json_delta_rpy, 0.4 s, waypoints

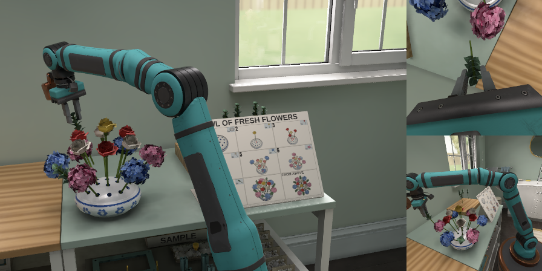R 617 580 1012, 12 -9 -99, -73 67 -15, 28. Base. Camera -901 121 1423, 95 0 -30, 0 -100 -1

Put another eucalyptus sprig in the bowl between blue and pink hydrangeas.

{"arm": {"position": {"x": -87.1, "y": 66.8, "z": -0.3}, "rotation": {"roll": -7.7, "pitch": 1.5, "yaw": -3.5}, "grip": 0.23}, "base": {"forward": 0.1, "left": -0.2, "turn_left": 0.0}}
